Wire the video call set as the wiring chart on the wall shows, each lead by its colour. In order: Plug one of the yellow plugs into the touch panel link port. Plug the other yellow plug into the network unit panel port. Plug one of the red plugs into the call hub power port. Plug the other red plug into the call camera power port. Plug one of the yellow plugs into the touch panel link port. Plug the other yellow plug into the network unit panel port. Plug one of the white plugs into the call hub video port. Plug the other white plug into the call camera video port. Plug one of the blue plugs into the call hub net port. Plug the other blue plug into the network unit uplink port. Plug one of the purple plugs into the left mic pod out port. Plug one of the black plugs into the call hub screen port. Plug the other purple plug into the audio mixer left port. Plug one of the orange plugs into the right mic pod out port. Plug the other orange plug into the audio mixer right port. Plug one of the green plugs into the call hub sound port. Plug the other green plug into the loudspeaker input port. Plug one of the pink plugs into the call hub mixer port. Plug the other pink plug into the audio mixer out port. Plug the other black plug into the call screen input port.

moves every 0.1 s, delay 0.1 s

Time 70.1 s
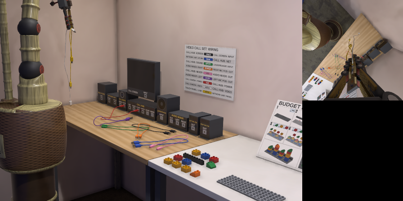C511 R365503879519598498513500599003e340448777

hold
hold
hold
hold
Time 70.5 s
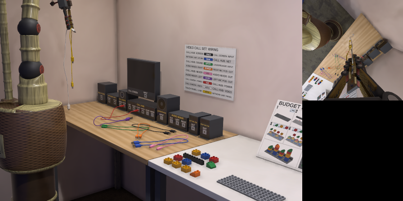C511 R365503879519598498513500599003e340448777

hold
hold
hold
hold
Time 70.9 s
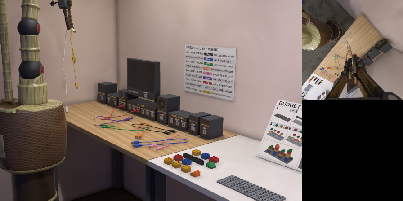C511 R365503879519598498513500599003e340448777

hold
hold
hold
hold
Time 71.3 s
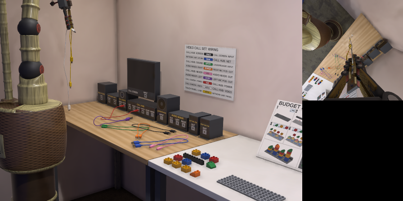C511 R365503879519598498513500599003e340448777

hold
hold
hold
hold
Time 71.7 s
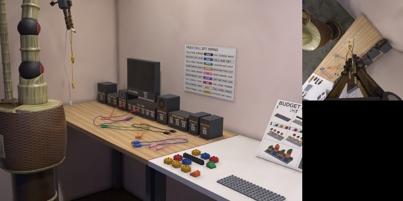C511 R365503879519598498513500599003e340448777

hold
hold
hold
hold
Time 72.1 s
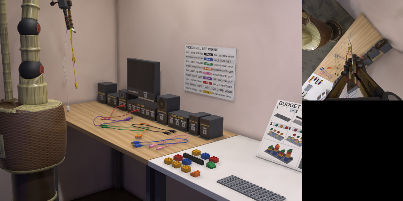C511 R365503879519598498513500599003e340448777

hold
hold
hold
hold
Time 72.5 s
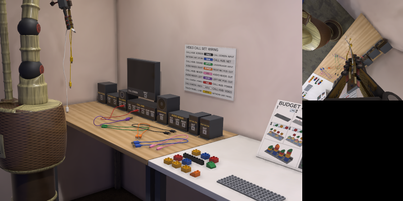C511 R365503879519598498513500599003e340448777

hold
hold
hold
hold
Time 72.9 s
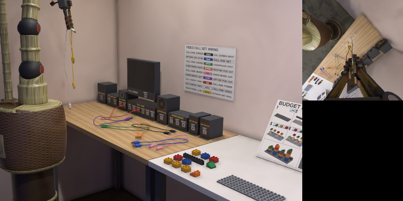C511 R365503879519598498513500599003e340448777

hold
hold
hold
hold
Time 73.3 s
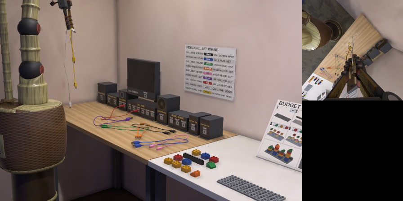C511 R365503879519598498513500599003e340448777

hold
hold
hold
R505512495
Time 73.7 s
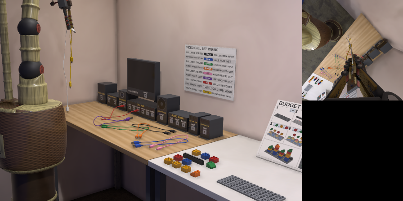C511 R365503879519598498513500599003e340448777

R510525493500499500500
R514532491500498500500
R515533490501497500500
R516536490500495499500
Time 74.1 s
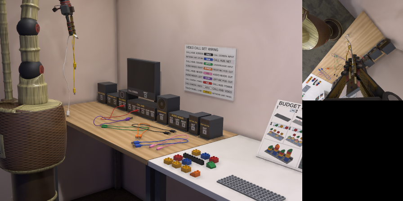C511 R370514877519598498511500599003e340448775

R517537490500494499500
R519539490500492500500
R520540490501491500500
R520541491501490499500
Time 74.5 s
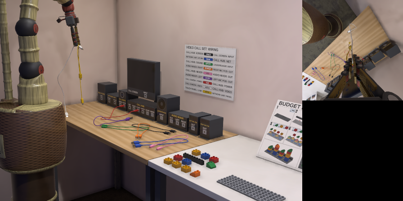C511 R377532873519598500500500600003e341448773

R518541494500489499500
R513543500500487499500
R509544508500486500500
R503542517501485500500
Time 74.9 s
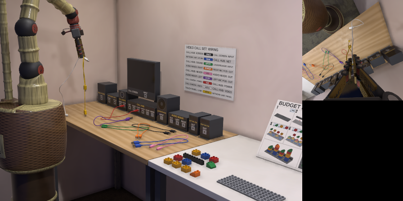C511 R384552873519598503483500598003e342450775

R497539524501484499500
R494538527501483499500
R493537528501482500500
R493537528501483500500
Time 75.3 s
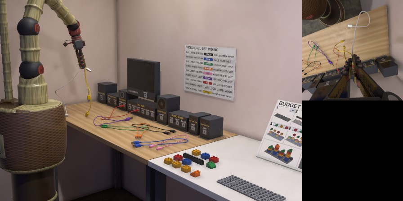C511 R383570884518598507459501591003e345453787

R493536529501484500500
R495537527501486500500
R498538525501489500500
R502539522501493500500
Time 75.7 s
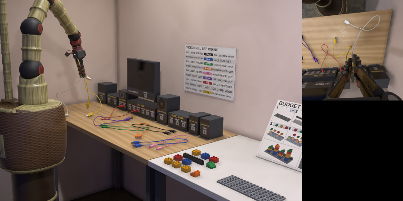C511 R381587896515598510440501580003e349460802

R506539519502496500500
R510539515502500500500
R513537512501504500500
R514537511501506500500
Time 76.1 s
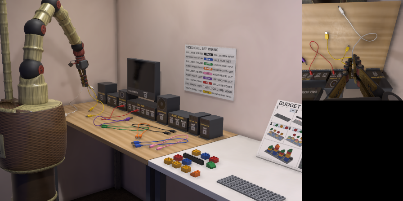C511 R384605904515598511438500578003e353469816

R515537510501507499500
R515536509501507499500
R515534508501507500500
R514531507501506500500
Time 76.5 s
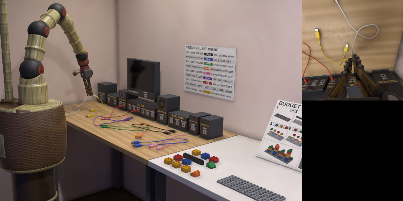C511 R391622909516598510446500584003e358480828

R513528505501506499500
R512525504501506499500
R511522503501505500500
R511521501501505500500
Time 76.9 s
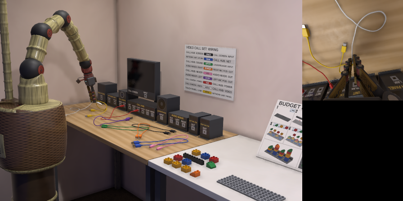C511 R397635912517598509453500588003e362489836

R510520501501505500500
R509517501500504500500
R508514500500503499500
R505508499
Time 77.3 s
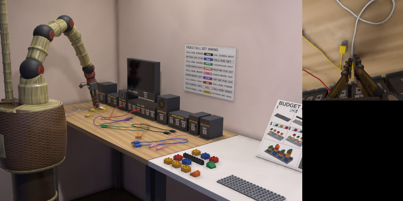C511 R401644913517598507459500591003e366497840

R501501500501501500500
hold
hold
R500499498
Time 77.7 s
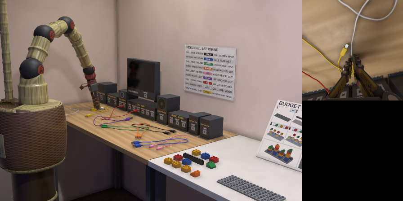C511 R402645913518598508460500592003e367499841

R500499498500500500527
hold
hold
hold
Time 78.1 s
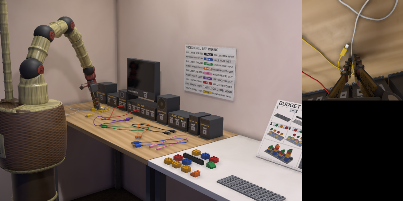C511 R402646913518598508460500592006e367499841

hold
hold
hold
hold
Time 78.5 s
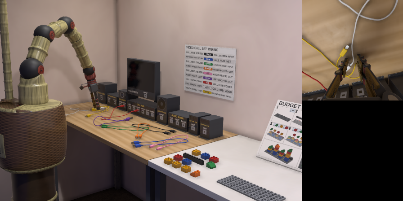C511 R402646913518598508460500592030e367499841

hold
R500488499
R500472499
R495458497500500500503
